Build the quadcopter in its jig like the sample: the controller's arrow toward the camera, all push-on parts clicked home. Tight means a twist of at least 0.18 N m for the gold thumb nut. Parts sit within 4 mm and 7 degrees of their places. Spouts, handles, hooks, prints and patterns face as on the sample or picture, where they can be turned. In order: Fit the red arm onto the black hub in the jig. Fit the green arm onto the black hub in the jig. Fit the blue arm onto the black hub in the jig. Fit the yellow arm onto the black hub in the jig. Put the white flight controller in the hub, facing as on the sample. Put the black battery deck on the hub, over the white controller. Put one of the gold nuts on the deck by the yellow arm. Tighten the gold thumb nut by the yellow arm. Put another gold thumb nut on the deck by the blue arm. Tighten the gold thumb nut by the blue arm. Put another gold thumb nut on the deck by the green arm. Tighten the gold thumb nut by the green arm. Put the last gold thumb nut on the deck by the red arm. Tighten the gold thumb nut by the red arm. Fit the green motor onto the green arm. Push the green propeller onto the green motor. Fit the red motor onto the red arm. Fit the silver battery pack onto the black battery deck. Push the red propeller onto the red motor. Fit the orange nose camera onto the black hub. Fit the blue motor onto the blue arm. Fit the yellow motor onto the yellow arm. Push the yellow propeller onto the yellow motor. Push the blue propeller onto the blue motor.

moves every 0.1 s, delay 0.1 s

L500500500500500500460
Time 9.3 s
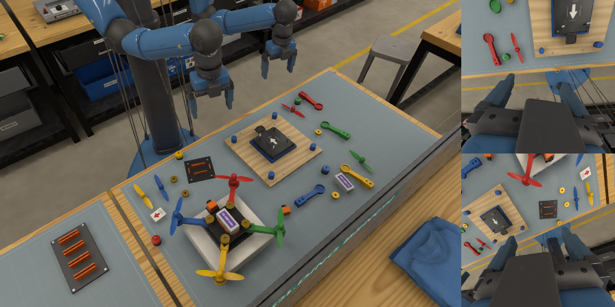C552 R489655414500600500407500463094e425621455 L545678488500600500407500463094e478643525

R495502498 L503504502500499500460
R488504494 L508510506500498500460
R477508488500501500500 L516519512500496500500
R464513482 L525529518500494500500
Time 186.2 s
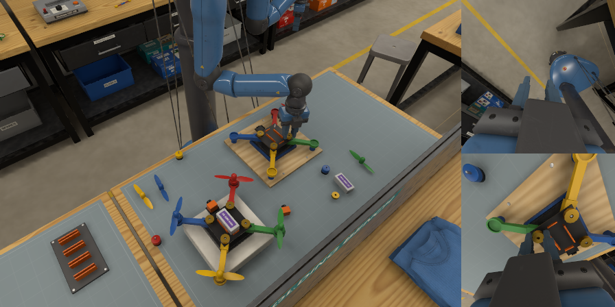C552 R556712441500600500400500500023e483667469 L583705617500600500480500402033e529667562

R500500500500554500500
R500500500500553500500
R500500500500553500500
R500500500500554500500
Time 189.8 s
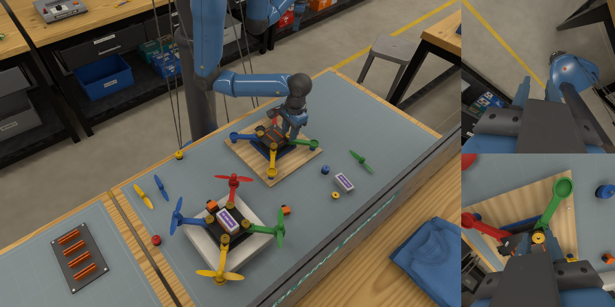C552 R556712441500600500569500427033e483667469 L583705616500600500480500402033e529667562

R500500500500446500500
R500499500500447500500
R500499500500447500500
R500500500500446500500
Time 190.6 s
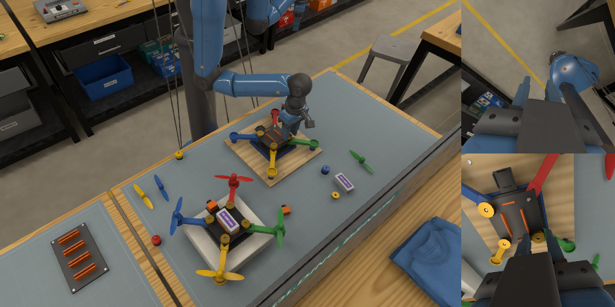C552 R556712441500600500569500573033e483667469 L583705616500600500480500402033e529667562

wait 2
R500499500500500500500
hold
R500500500500500500484
hold
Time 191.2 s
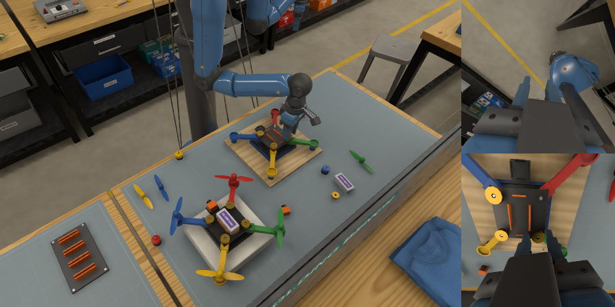C552 R556712441500600500562500579033e483667469 L583705616500600500480500402033e529667562

hold
hold
hold
hold
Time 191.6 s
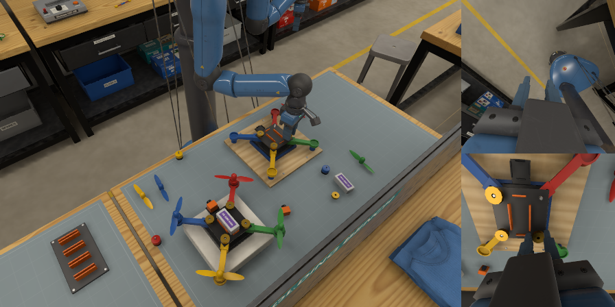C552 R556712441500600500562500579024e483667469 L583705616500600500480500402033e529667562

R500500500500504500491
R500500500500523500500
R500500500500543500500
R500500500500552500500
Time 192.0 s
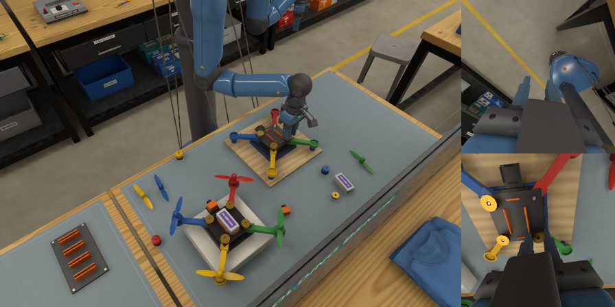C552 R556712441500600500585500553024e483667469 L583705616500600500480500402033e529667562

R500500500500553500500
R500500500500553500500
R500500500500554500500
R500500500500554500500
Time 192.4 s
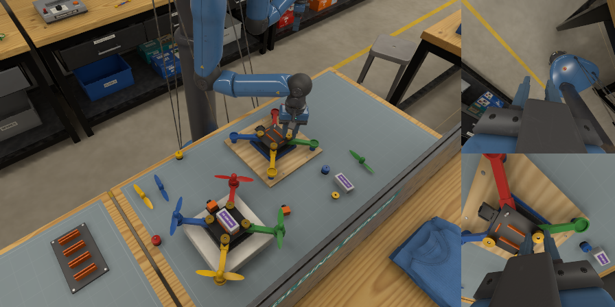C552 R556712441500600500597500474024e483667469 L583705616500600500480500402033e529667562

R500500500500553500500
R500500500500553500500
R500500500500554500500
R500500500500554500500
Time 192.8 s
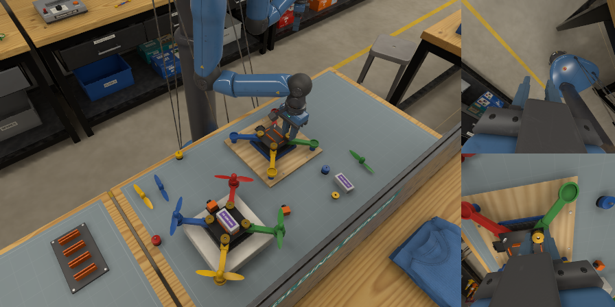C552 R556712441500600500547500412024e483667469 L583705616500600500480500402033e529667562

R500500500500553500500
R500500500500553500500
R500500500500554500500
R500500500500554500500
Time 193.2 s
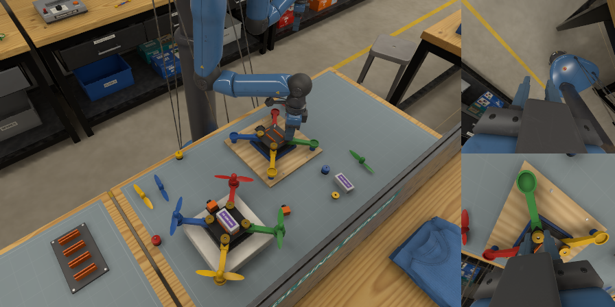C552 R556712441500600500467500405024e483667469 L583705617500600500480500402033e529667562

R500500500500554500500
R500500500500554500500
R500500500500553500500
R500500500500553500500
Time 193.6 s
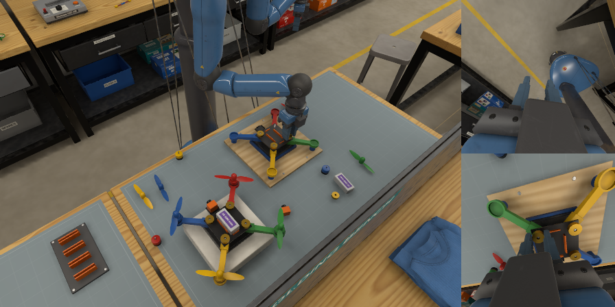C552 R556712441500600500408500460024e483667469 L583705617500600500480500402033e529667562

R500500500500554500500
R500500500500554500500
R500500500500554500500
R500500500500554500500
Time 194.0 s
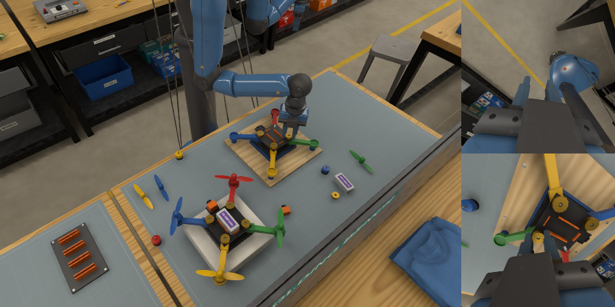C552 R556712441500600500408500540024e483667469 L583705616500600500480500402033e529667562

R500500500500553500500
R500500500500553500500
R500500500500554500500
R500500500500554500500
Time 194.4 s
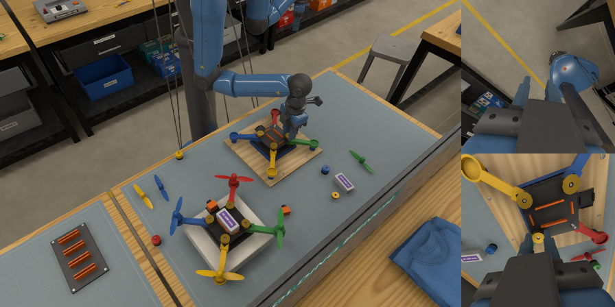C552 R556712441500600500467500594024e483667469 L583705616500600500480500402033e529667562

R500500500500550500500
R500500500500531500500
hold
hold
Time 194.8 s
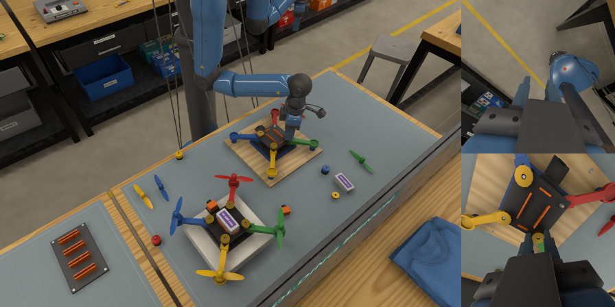C552 R556712441500600500514500599024e483667469 L583705616500600500480500402033e529667562

hold
R500500500500500500510
R500500500500500500509
hold
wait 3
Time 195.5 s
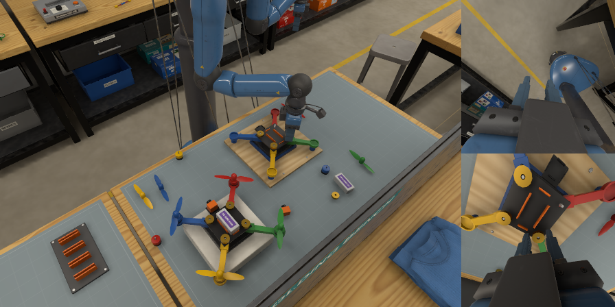C552 R556712441500600500514500599033e483667469 L583705616500600500480500402033e529667562

R500499500500488500500
R500499500500466500500
R500500500500451500500
R500500500500447500500
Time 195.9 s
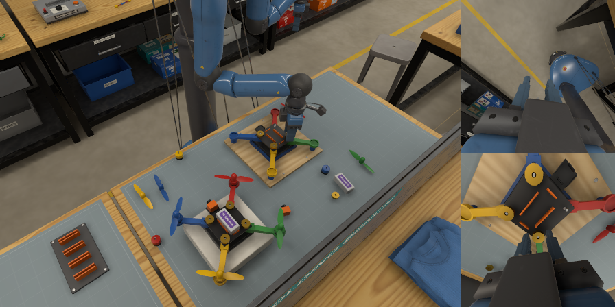C552 R556712441500600500480500598033e483667469 L583705616500600500480500402033e529667562

R500499500500446500500
R500499500500446500500
R499500500500447500500
R499500500500447500500
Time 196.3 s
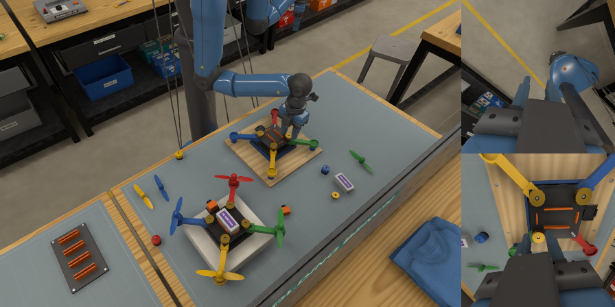C552 R556712441500600500415500552033e483667469 L583705616500600500480500402033e529667562

R500500500500447500500
R500500500500446500500
R500500500500446500500
R500500500500447500500
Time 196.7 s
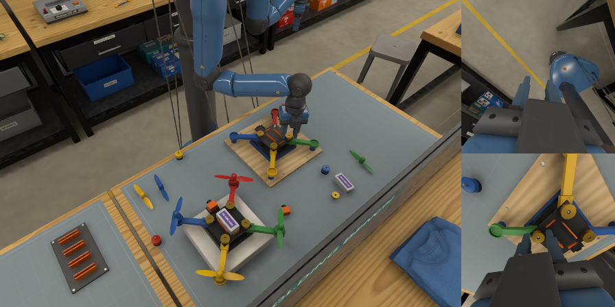C552 R556712441500600500404500473033e483667469 L583705616500600500480500402033e529667562

R500499500500447500500
R500499500500446500500
R500500500500446500500
R500500500500446501500
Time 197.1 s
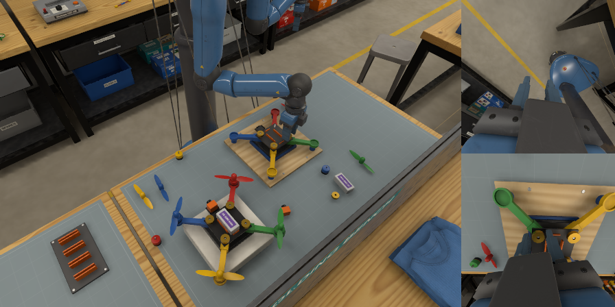C552 R556712441500600500454500411033e483667469 L583705616500600500480500402033e529667562

R500500500500447501500
R500500500500447500500
R500500500500446500500
R500500500500446500500
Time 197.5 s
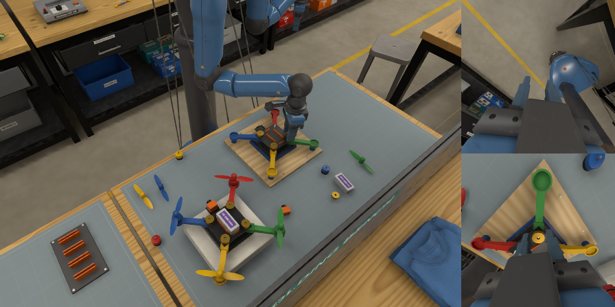C552 R556712441500600500534500406033e483667469 L583705616500600500480500402033e529667562

R500500500500447500500
R499499500500447500500
R499499500500446500500
R500500500500446500500
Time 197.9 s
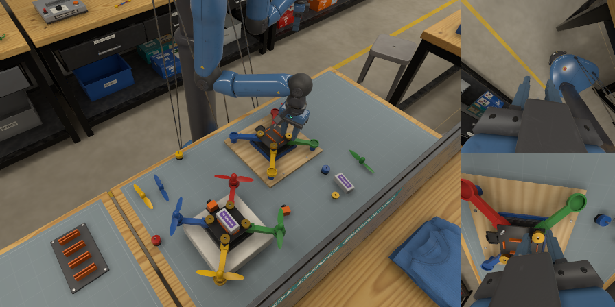C552 R556712441500600500592500461033e483667469 L583705616500600500480500402033e529667562

R500500500500447500500
R500500500500447500500
R500500500500446500500
R500500500500446500500
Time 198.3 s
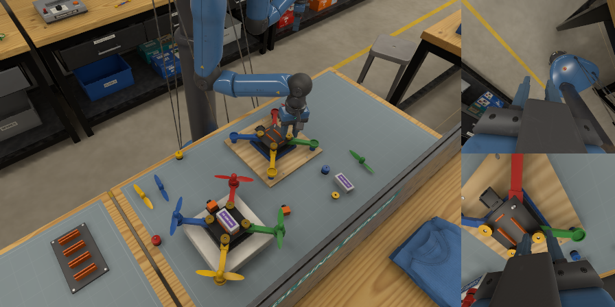C552 R556712441500600500595500532033e483667469 L583705616500600500480500402033e529667562

R500500500500459500500
R500500500500481500500
hold
hold
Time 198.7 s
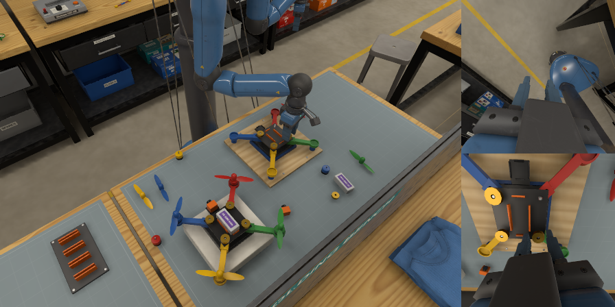C552 R556712441500600500562500579033e483667469 L583705616500600500480500402033e529667562

R500499500500500499484
hold
hold
hold
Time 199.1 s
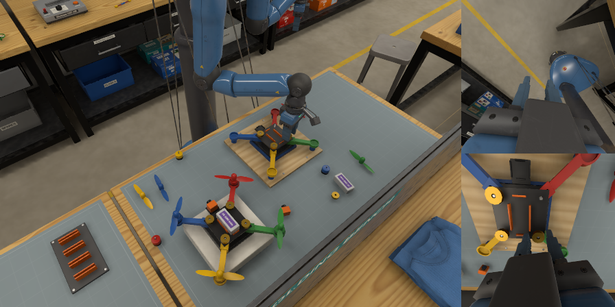C552 R556712441501600500562500579028e482667469 L583705616500600500480500402033e529667562

hold
hold
R500500500500504500491
R500500499500523500500
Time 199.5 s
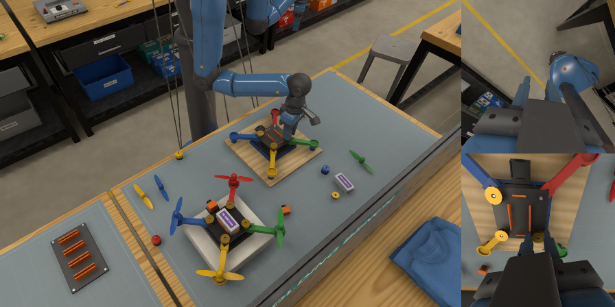C552 R556712441501600500564500577024e482667469 L583705616500600500480500402033e529667562

R500500499501543500500
R500500500501552500500
R500500500500553500500
R500500500500554500500
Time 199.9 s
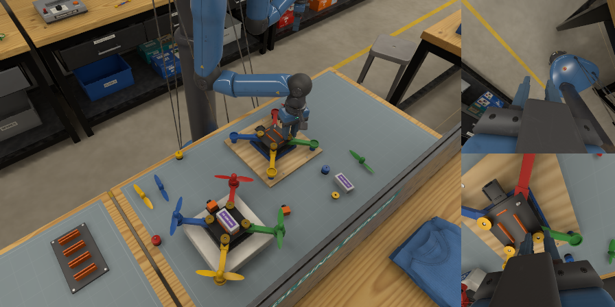C552 R556712441500600500599500515024e483667469 L583705616500600500480500402033e529667562

R500500500500554500500
R500500500500553500500
R500500500500553500500
R500500500500554500500
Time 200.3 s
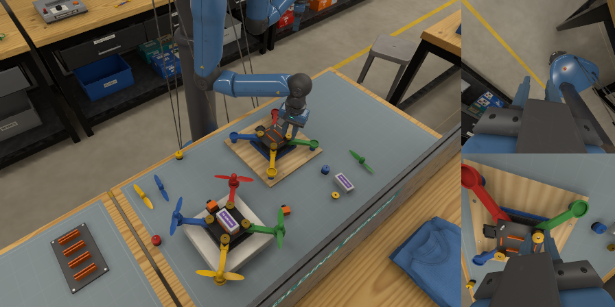C552 R556712441500600500578500438024e483667469 L583705616500600500480500402033e529667562

R500500500500554500500
R500500500500553500500
R500500500500553500500
R500500500500554500500
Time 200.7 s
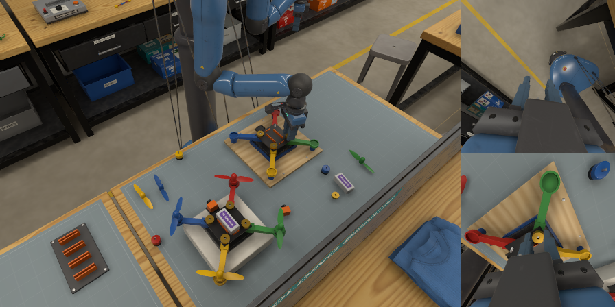C552 R556712441500600500508500400024e483667469 L583705616500600500480500402033e529667562

R500500500500554500500
R500500500500554500500
R500500500500554500500
R500500501500553500500
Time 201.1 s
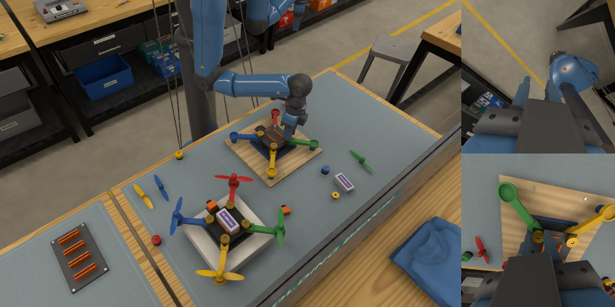C552 R556712441500600500432500427024e483667469 L583705616500600500480500402033e529667562

R500500501500553500500
R500500500500554500500
R500500500500554500500
R500500500500553500500
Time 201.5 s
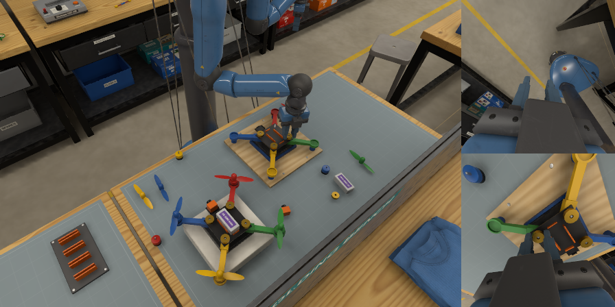C552 R556712441500600500400500500024e483667469 L583705617500600500480500402033e529667562

R500500500500553500500
R500500500500554500500
R500500500500554500500
R500500500500553500500
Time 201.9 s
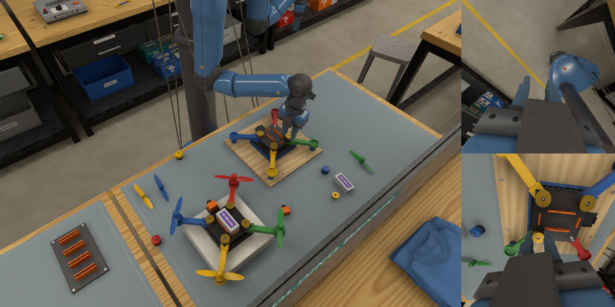C552 R556712441500600500432500573024e483667469 L583705617500600500480500402033e529667562

R500500500500554500500
R500500500500554500500
R500500500500550500500
R500500500500530500500
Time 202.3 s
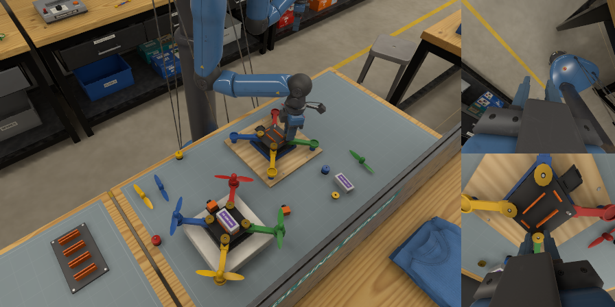C552 R556712441500600500505500600024e483667469 L583705617500600500480500402033e529667562

R500500500500510500500
hold
hold
R500500500500500500510
R500500500500500500509
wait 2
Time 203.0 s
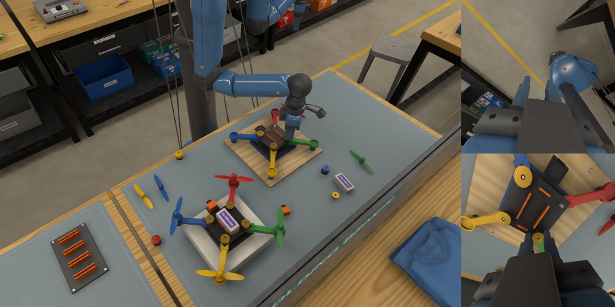C552 R556712441500600500514500599024e483667469 L583705616500600500480500402033e529667562

hold
hold
R500499500500496500500
R500499500500477500500
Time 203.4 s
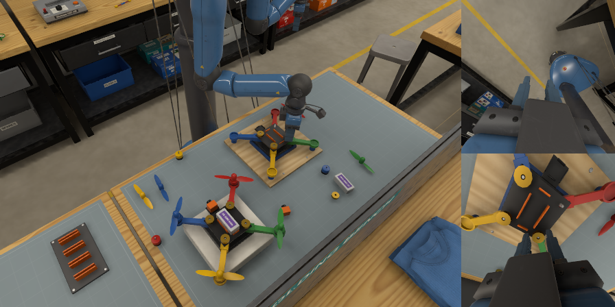C552 R556712441500600500513500599033e483667469 L583705616500600500480500402033e529667562

R500500500500457500500
R500500500500449500500
R500500500500447500500
R500499500500446500500
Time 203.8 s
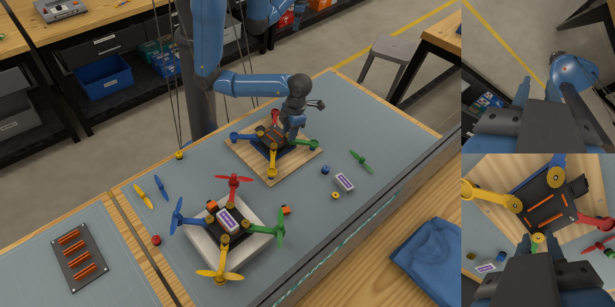C552 R556712441500600500452500588033e483667469 L583705616500600500480500402033e529667562

R500499500500446500500
R500500500500447500500
R500500500500447500500
R499500500500446500500
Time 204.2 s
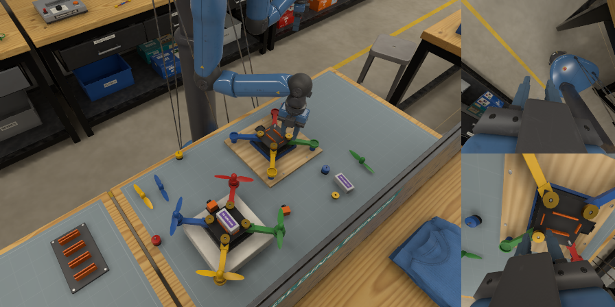C552 R556712441500600500403500524033e483667469 L583705616500600500480500402033e529667562

R499500500500446500500
R500500500500447500500
R500500500500447500500
R500500500500446500500
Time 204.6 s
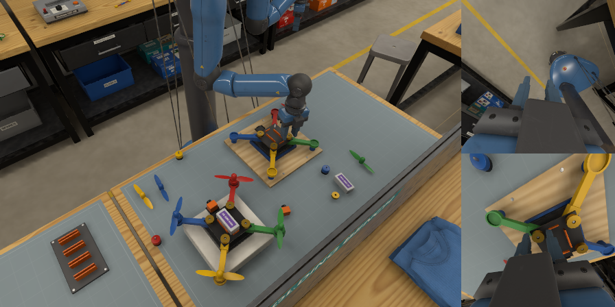C552 R556712441500600500416500445033e483667469 L583705616500600500480500402033e529667562

R500500500500446500500
R500499500500447500500
R500499500500447500500
R500500500499446500500
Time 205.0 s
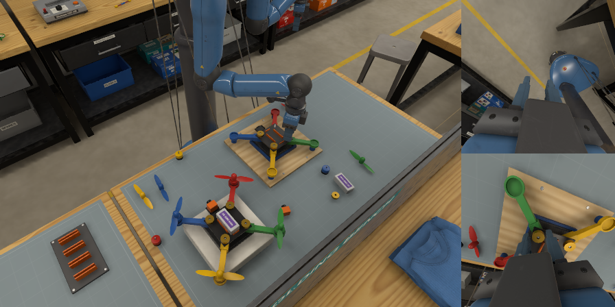C552 R556712441500600500484500401033e483667469 L583705616500600500480500402033e529667562

R500500500499447500500
R500500500500447500500
R500500499500446500500
R500500500500446500500
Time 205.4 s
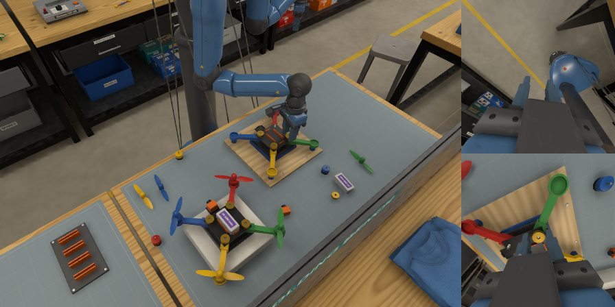C552 R556712441500600500561500421033e483667469 L583705617500600500480500402033e529667562

R500500500500447500500
R500499500500447500500
R500499500499446500500
R500500500499446500500
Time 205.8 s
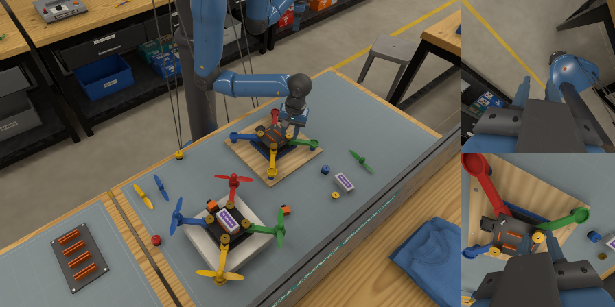C552 R556712441500600500600500491033e483667469 L583705616500600500480500402033e529667562

R500500500500447500500
R500500500500447500500
R500500500500450500500
R500500500500469500500
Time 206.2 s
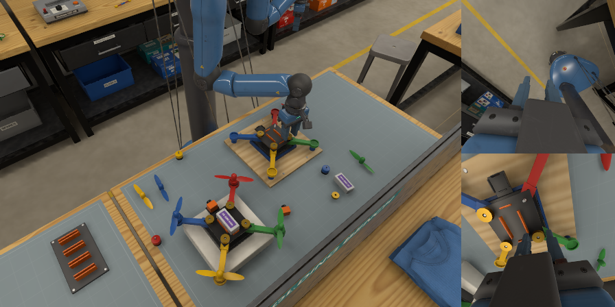C552 R556712441500600500575500566033e483667469 L583705616500600500480500402033e529667562

hold
R500500500500499500500
hold
R500499500500500500484
hold
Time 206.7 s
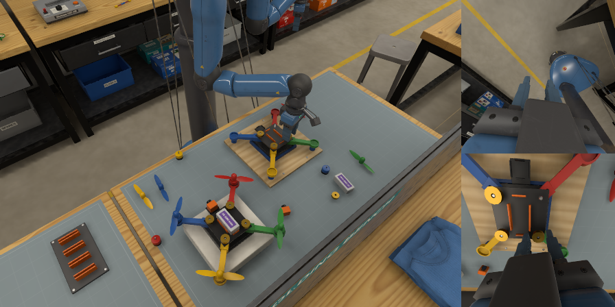C552 R556712441500600500562500579033e483667469 L583705616500600500480500402033e529667562

hold
hold
hold
hold
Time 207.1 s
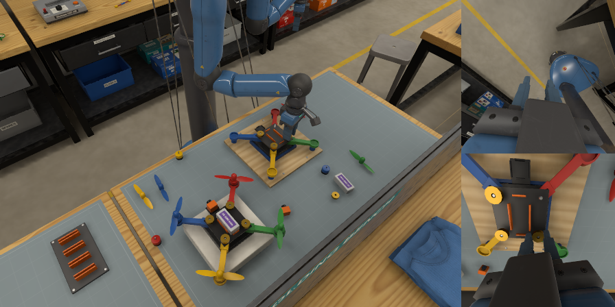C552 R556712441500600500562500579023e483667469 L583705616500600500480500402033e529667562

R499500500500504500500
R499500500500522500493
R500500500500542500504
R500500500500551500500
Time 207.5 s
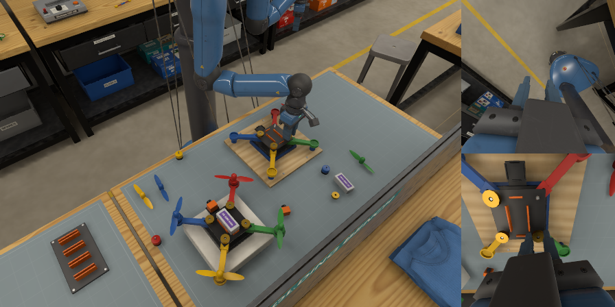C552 R556712441500600500579500562023e483667469 L583705616500600500480500402033e529667562

R500500500500552500500
R500500500500552500500
R500500500500552500500
R500500500500552500500
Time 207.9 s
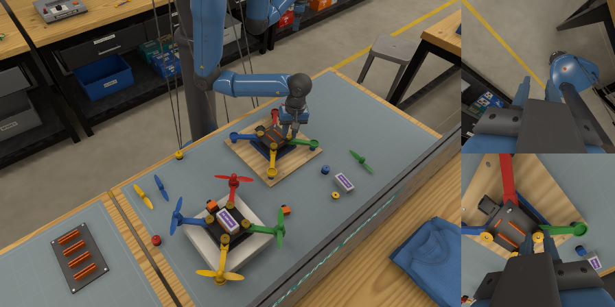C552 R556712441500600500599500487023e483667469 L583705616500600500480500402033e529667562

R500500500500552500500
R500500500500553500500
R500500500500553500500
R500500500500552500500
